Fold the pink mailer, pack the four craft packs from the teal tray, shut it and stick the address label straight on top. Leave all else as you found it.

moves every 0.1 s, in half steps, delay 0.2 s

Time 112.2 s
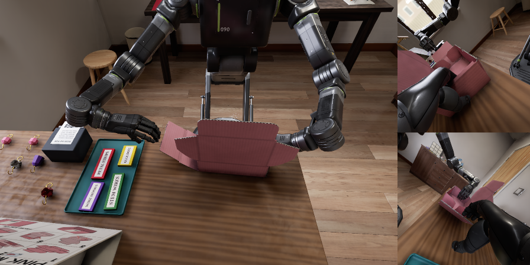C548 R453642377545589498589455497066t515506624i520586625m504588625r488589622l472588609e428618448 L554661370480598506593521469003t516463624i521444626m505447625r487449622l472448609e616620427

Rt500505500i501495500m500495500r500495500l500496500 L501514501
R500498503t500504500i500496500m500495500r500495500l500496500 L501518501
R501498501501500501500t499500500i500499500m500499500 L501516501501500499500
Rt500506500i500497500m500499500
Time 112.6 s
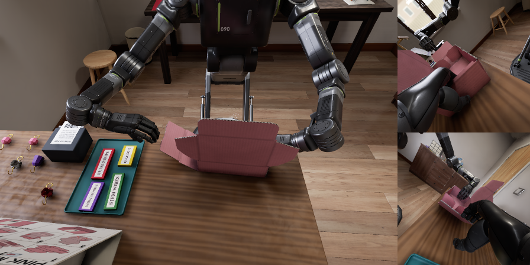C548 R453642377544590497590456496054t515512624i521580625m504582625r488581622l473582609e428618449 L554662370480598506593521469003t516463624i521444626m505447625r487449622l472448609e615620426

Rt500501500i500499500m500498500
Rt500504500i500498500m500498500 L503516503t495474489m500510495r501504498l500501500
R504502501t500501500m500498500r500498500l500499500
R515520513500504500500t500502500i500498500
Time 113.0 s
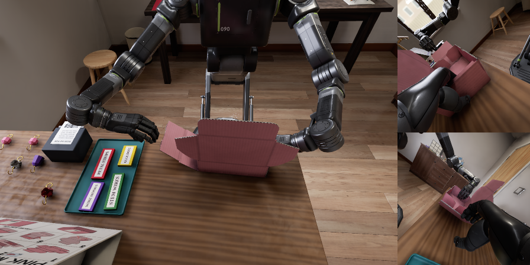C548 R453642377544590498590456496048t515516624i521578625m504580625r488579622l473581609e428618448 L554662370480598506593521469003t516463624i521444626m505447625r487449622l472448609e615620426

R528542526500508500500t500507500i500496500m500498500r500497500l500497500
R535552533500510500500t500502500i500498500m500496500
R538546530499510496500t500505500i500497500m500498500
R549516519499506484500t500498500i500501500m500502501
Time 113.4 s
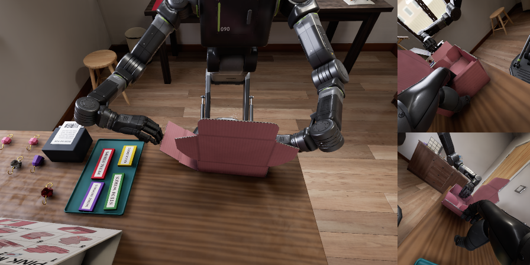C548 R456647380543590497590456493044t515518624i521575625m504578625r488577622l473579609e427623453 L554662370480598506593521468003t516464624i521444626m503447625r488449621l472449609e615620426

R564484503499500476500i500501500m500505502 Lt503471486i499516493m501507496r500503499
R568458493498498480500m500505502
R568456493499498490500
R571462493
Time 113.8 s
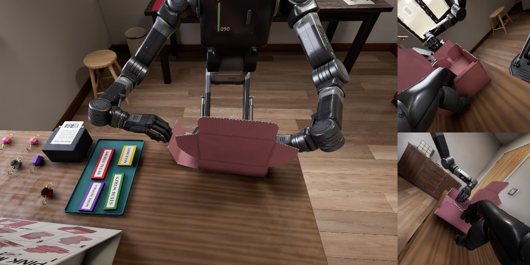C548 R466648383554584493583445490040t515519624i521575625m504574625r488575622l473578609e429630460 L554662370480598506593520469003t516464624i521445626m504447625r487449622l472448609e615620426

R575470492501498499500m501501500 Lt501472488m501508496r501505498l501501500
R577478490m501500500
R578484489
R577496490
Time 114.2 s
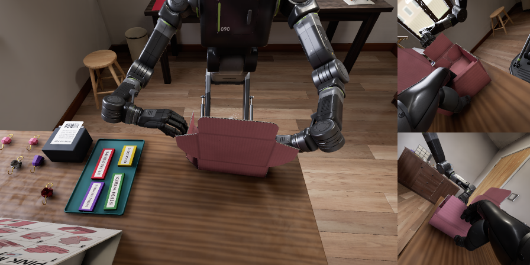C548 R481641382557582493581443490042t515519624i521575625m504576626r488575622l472578609e433633458 L554662370480598506593521469003t517464624i522445626m504447625r487449622l473449609e615620426

R574508493e527512491
R558532494m499500500e524516499
R544550494499500501500e524516502
R527546493501500516500
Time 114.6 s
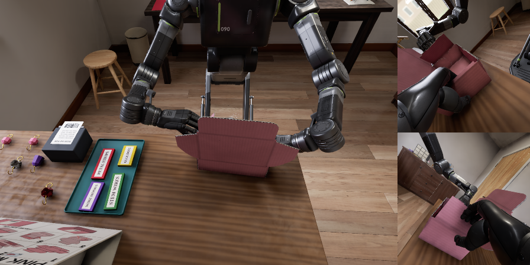C548 R496642380557582494581443490041t515519624i521575625m505575626r488575622l472578609e439635455 L554662370480598506593521468003t517464624i522445626m505447625r487449622l473449609e615620426

R516528493504502530500
R510516493505502537500m500499500
R510512496505500540500m500499500
R511512497505500540500
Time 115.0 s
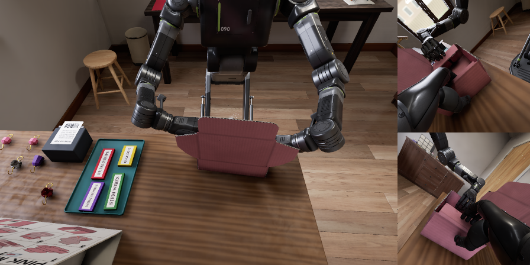C548 R501650379545589494588454489042t515519624i521575625m504576625r488575622l472578609e442636454 L554662370480598506593521468003t517464624i522445626m505447625r487450622l473449609e615620426

R513512499505500537500
R510514499505500537500
R508516500505500537500
R506518500505500540500 Lt500472488r501506497
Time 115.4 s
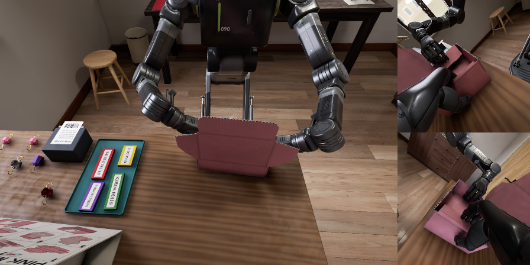C548 R502652378522597497597477488042t515519624i521575625m504576625r488575622l472578609e442631448 L554662370480598506593521468003t517464624i522445626m505447625r487450622l473449609e615620426

R506516500504500535500m500499500
R503510500502500523500
hold
Rt500501500i500499500
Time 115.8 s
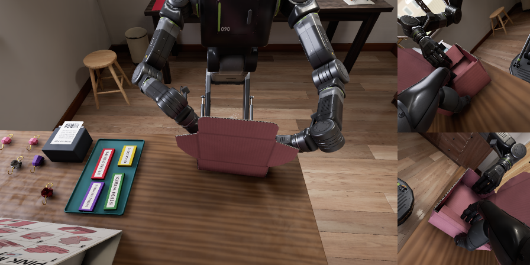C548 R503656378493600501599507488042t515518624i521575625m504575625r488575622l472578609e445626442 L554662370480598506593521468003t517464624i522445626m505447625r487450622l473449609e615620426

Rm501499500
hold
R499502501t500501500m500499500r500495500l500495500
R497506503501502501500t500508499i500496500m500498500r500494500l500494500
R499510504500504503500
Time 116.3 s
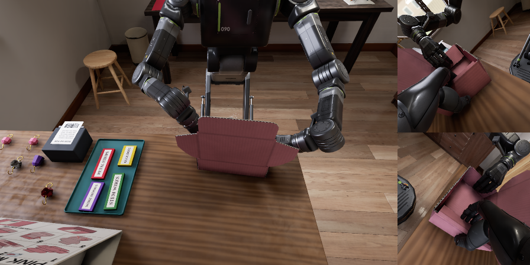C548 R503656378492600501599508488042t515518624i521575625m504575625r488575622l472578609e445626441 L554662370480598506593521468003t517464624i522445626m505447625r487450622l473449609e615620426

R497512506t500507499i500496499m500498499r500497500l500497500
R500514506500502500500t501508499i500496499m500497499r500498500l500498500 Lt499473489i498517493m500508497r502506497
R500514506501502501500t501508499i500496500r500498500l500498500
R499510504501502501500t501509499i500496500m500498500r500498499
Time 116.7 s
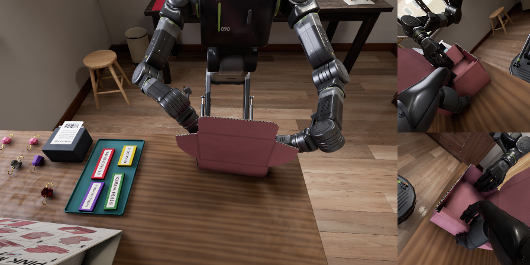C548 R502658378491600501599509486036t515522624i521572625m504573625r488570622l472572609e445627442 L554662370480598506593521468003t517464624i522445626m505447625r487450622l473449609e615620426

R496504504t501510498i500496499m500498500r500497499l500498500
R496502504t501511498i500495499m500497500l500498500
R496500504t502511498i500494499m500496500l500498500
R494500503497500494500t502511498i500493499r500498500l500498500
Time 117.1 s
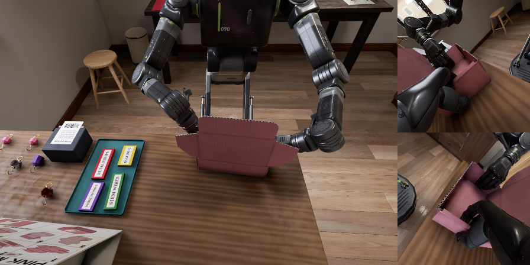C548 R501660379490599502598510485028t515526624i521568625m504570624r488567621l472569609e444627443 L554662370480598506593521468003t516464624i522445626m504447625r488450621l473449609e615620426

R491500503498500483500t502512497i500492498m500496499r500499500l500498500
R490502501495500474500t502512496i499492498m500496499r500499500l500497500
R489502500495500472500t502513496i499491498m500496499r500499500
R487502501495500472500i499490498m500495499r500498500
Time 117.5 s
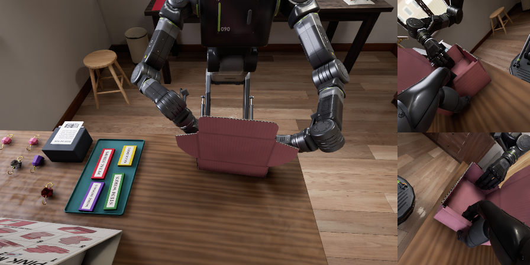C548 R500660380495600501599505485019t515532623i521565625m504566624r488565621l472567609e442628445 L554662370480598506593521468003t516464624i522445626m504447625r488450621l473449609e615620426

R487504501495502472500t502512497i500489497r500497499l500499500
R490504501496502479500t502512497i500488496m500494498r500496499l500498500
Rt502512497i500487496m500493498r500496499
R497506500500500497500t502512496i499487496m500493498l501497499
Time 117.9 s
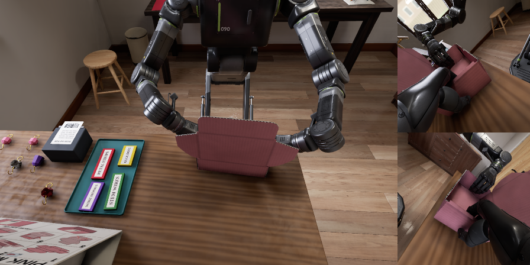C548 R499661380513599497598486485014t515536622i521565625m504565625r488565621l472565609e440632451 L554662370480598506593521468003t516464624i522445626m504447625r488450621l473449609e615620426

R501512499t502512496m500496499
R503520500t502513495i499489496m500496499l500498500
R503528500t502514495i500488496r500499500l500499500
R501528501t502515495m500495499
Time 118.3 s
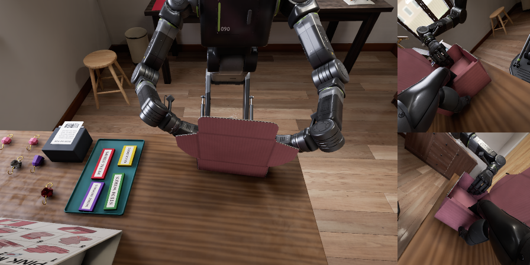C548 R498661380521598496597479485005t516540621i520559624m504560623r488562621l473563609e439633453 L554662370480598506593521468003t516465624i522445626m504447625r488450621l473449609e615620426

R501522501t502516494i500487496m500495498r500498500l500498500
R501520501t502519492i499489497m500496499
Ri499489496
hold
hold
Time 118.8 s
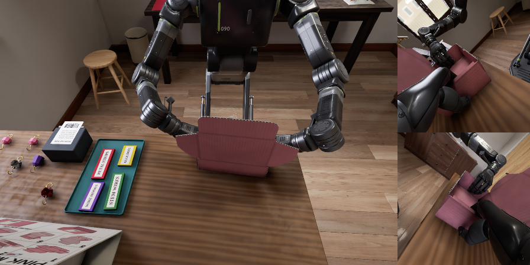C548 R498663380521598495597479485004t516541621i521559624m504560624r487561621l472563609e440634453 L554662370480598505593520468003t516465624i522445626m504448625r488450621l473449609e614620426

R503526500
R503530500
R503536500
R503540500
hold
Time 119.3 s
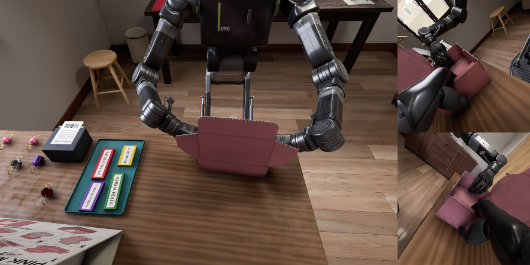C548 R498663380521598495597479486004t516541621i521559624m504560624r487561621l472563610e440634453 L554662370480598505593520469003t516465624i522445626m504448625r488450621l473449609e614620426

hold
hold
Lt498473489i498517492m500508496r501505497l500501499
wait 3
L500518500503490500500
L499520501503480500500
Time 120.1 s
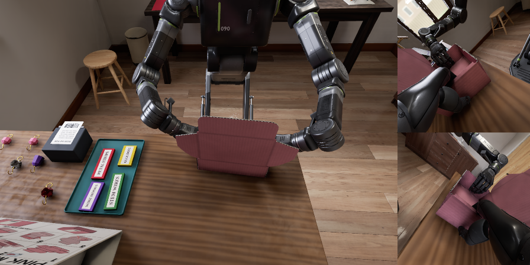C548 R498664379520598494597479486004t516541621i521559624m504560624r487561621l471563610e440634453 L554662371480598505593520468003t515465624i519446625m504448625r488450621l472449608e614620426

L499520501503476500500
L500522500503478500500e526516522
L500528500503484500500t501472489i501514494r501506497l502503499e518512516
L501536499t505469487r500504498l501503499
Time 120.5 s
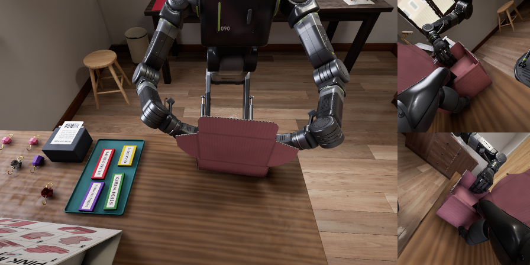C548 R498664379520598494597479486004t516541621i521559624m504560624r487561621l471563610e440634453 L554662371480598504595521476004t514465624i519446625m504448625r488448622l472448609e617622429

L503542500503496500500
L501546501
L501546501
hold
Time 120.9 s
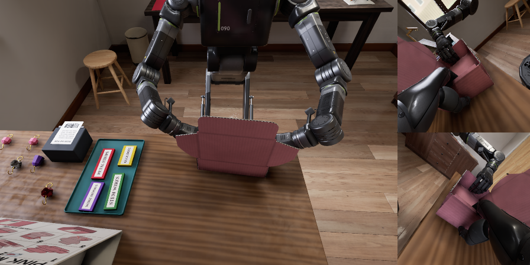C548 R498664379520598494597479486004t516541621i521559624m504560624r487561621l471563610e440634453 L554662370479598501596521484004t515466624i523447625m504447625r488447622l472445610e620622430

hold
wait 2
L503540503506494503500
L504540501506488506500
L504540501507486507500
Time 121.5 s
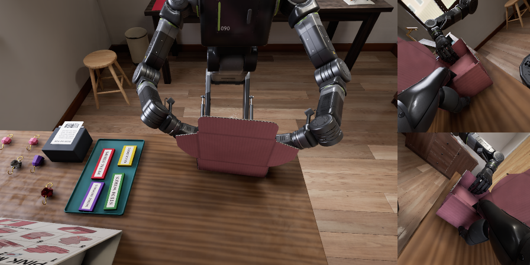C548 R498664379520598494597479486004t516541621i521559624m504560624r487561621l471563610e440634453 L554663370479598501596521484004t515466624i523447625m504447625r487447622l472445610e619622430

L507542502507486507500
L508542500507484510500
R501534501 L508542500507482510500r501504498l501505499
hold
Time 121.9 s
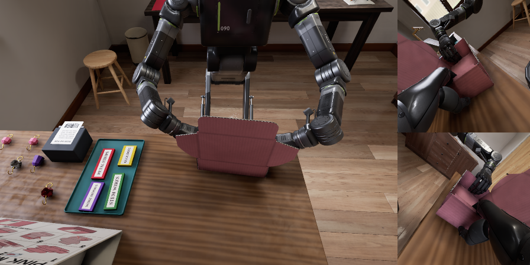C548 R498664379520598494597479486004t516541621i521559624m504560624r487561621l471563610e440634453 L554663370475597500596525489004t514467624i523449624m504448625r487446622l472443610e621624432

L511542500508488509500
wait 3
L508542500508490509500t504472489i497508496m501506497r500503499l501505499
Lt504475491i497506497m501505497
L506540500507490507500t504478493i498505498m500504498
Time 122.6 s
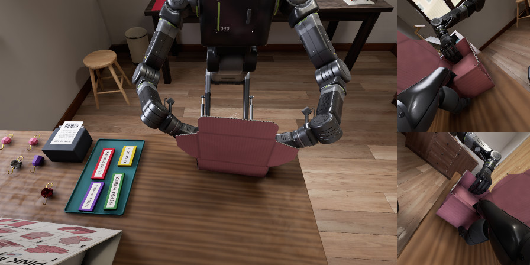C548 R498664379520598494597479487004t516541621i521559624m504560624r487561621l471564610e440634452 L553663370475597499597525491004t513468625i523450624m504448625r488446622l471442610e622625433

L506540500508490506500t503480494i499505498r500503499l501504499
L504538501508490506500t503481495i500504499m500503499
Lt503482495
L503538500508492506500t503483496
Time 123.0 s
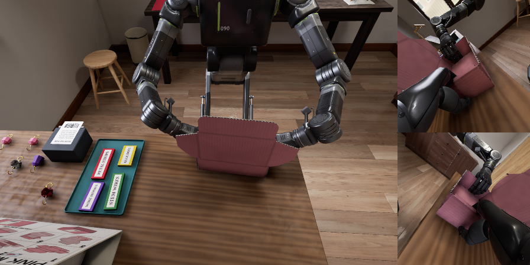C548 R498664379520598494597479487004t516541621i521559624m504560624r487561621l471564610e440634452 L553663370476597498597524492005t513468624i521449624m504448625r487446622l471441610e622625433

Li499503499
L504538501t503483496l501503499
Lt503484496
hold
hold
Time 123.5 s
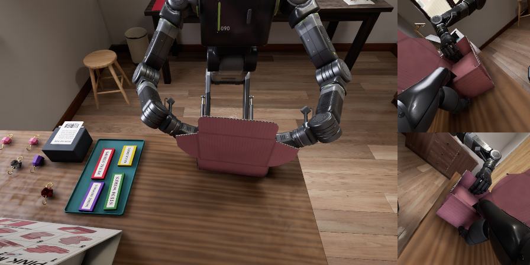C548 R498664379520598494597479486004t516541621i521559624m504560624r487561621l471564610e440634453 L553663370476597498597523493005t513468625i521449625m504448625r487446622l472441610e622625433

L500502494500500500500
hold
hold
hold
hold
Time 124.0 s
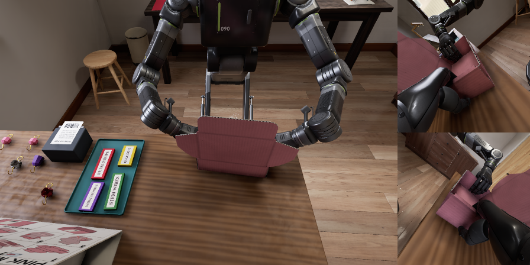C548 R498664379520598494597479486004t516541621i521559624m504560624r487561621l471563610e440634453 L554663370479598498597521492006t513468625i520448625m504447625r487445622l472442610e622624433

L500500497500500500500
hold
hold
hold
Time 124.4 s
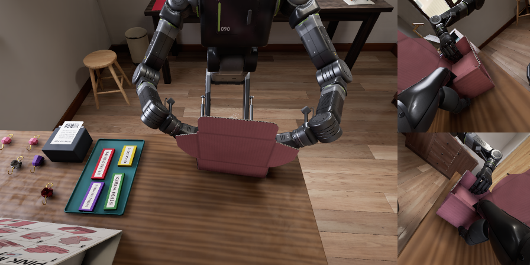C548 R498664379520598494597479486004t516541621i521559624m504560624r487561621l471563610e440634453 L554663370478598498597522492006t513468625i520449625m504447625r487445622l472442610e622624433

Lt502487497i500503499m500503499r501503499l500501500
Lt501495499i500501500m500501500r500501500
Lt500501500i500499500m500499500r500499500l500499500
Lt500501500i500499500r500499500
Lt500501500i500498500m500498500r500498500l500498500
Lt500502500i500497500m500497500r500497500l500498500
Lt501504500i500494500m500494500r500494499l501497500
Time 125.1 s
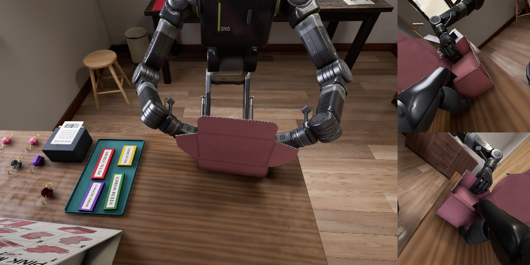C548 R498664379520598494597479486004t516541621i521559624m504560624r487561621l471563610e440634453 L553663370478598498597522492009t513470625i520447625m504446626r487444623l472440610e622624433

Lt502507499i500489500m500490499r500490499l501494499
Lt502503499r500492499l501494499
Lt501499499m500495500r500496500l501494499
Lt500496500l500494500
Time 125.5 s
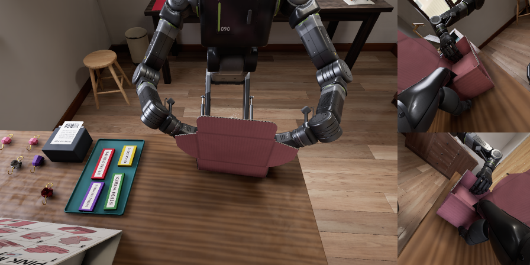C548 R498664379520598494597479486004t516541621i521559624m504560624r487561621l471563609e440634453 L554663370478597498597522492023t514476625i520438625m504437625r487436622l473435609e622624433

Lt500497500i501499500l499496500
hold
hold
Ll500501500
hold
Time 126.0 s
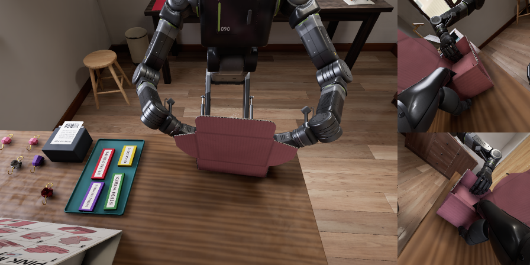C548 R498664379521598494597479486004t516541621i521559624m504560624r487561621l472563609e440634453 L554663370478597498597522492023t515472624i521435625m504434625r487433622l473428609e622624433

L499504496l500502500
Ll500502500
Ll500503500
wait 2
R503524503 L504458507504506487500t500501500i500499500m500499500r500499500
R503518503 L511416514506514475500l499500501
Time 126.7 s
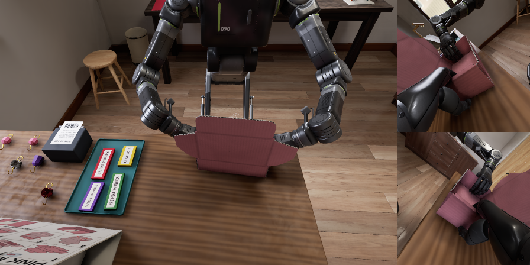C548 R498664379521598494597479486004t516541621i521559624m504560624r487561621l472563609e440634453 L553663370478597498597522492023t515472624i521434625m504434625r487433622l473431609e622624433

R503512503 L522408509502512476500l500499500
R501508504r500498499l501497499 L531432503502508484500l500499500
R501508504 L525466503
R500508503 L513500502
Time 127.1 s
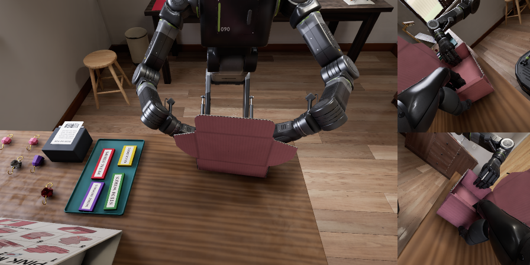C548 R498664379521598495597479486004t516541621i521559624m504560624r487561621l472562609e440634453 L555652372488599501598512487026t515473624i521433625m504433626r487432622l472431609e624617428

Rt502517492l500499500 L503520503m501503499
L501526501m501504499
L503530503
L506534503
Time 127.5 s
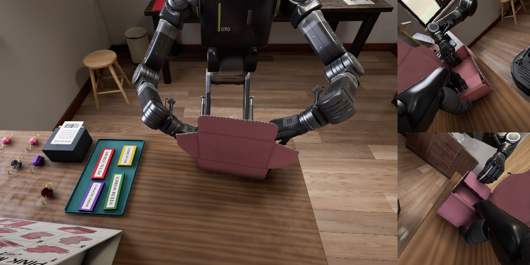C548 R499664379520598496597480486004t516541621i521560624m504560624r487560621l472562609e440634453 L559646372492600501598508484026t515473624i521433625m504431625r487432622l472431609e625615428

L508538503m500502502
L510542502m500502503
L510546502m500501504
L511550503i499500501m500501505
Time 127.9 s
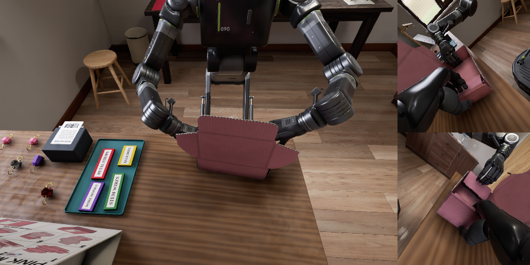C548 R498664379520598496597480486004t516542621i521560625m504560624r487560621l472562609e440634452 L558648372490600500598510484025t515473624i521433625m504434622r487432622l472431609e625616428

L506522500501498496500
Lm500504500r501502499
Li500502499r501503499
Ll500502500
